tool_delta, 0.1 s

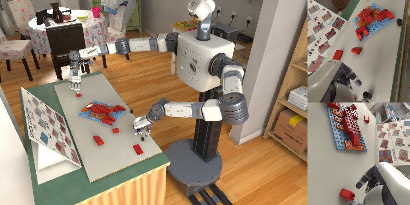R -510 835 1301, -18 98 -6, 28 -1 -96, 16, tips 15 25 124, 15 69 126, 6 44 74, -10 41 66, -22 39 60. L -65 834 885, 0 100 0, 96 0 -28, 16, tips 15 -25 125, 16 -69 125, 6 -43 74, -10 -40 66, -21 -39 60. Base. Camera 888, 0 58 81, 100 1 0

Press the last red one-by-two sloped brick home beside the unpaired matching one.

R500500500501500500499t500500500i500500500m500500500r500500499l500500500 L500500500500500500501t500500500i500500500m500500500r500500500l500500500 B500500500
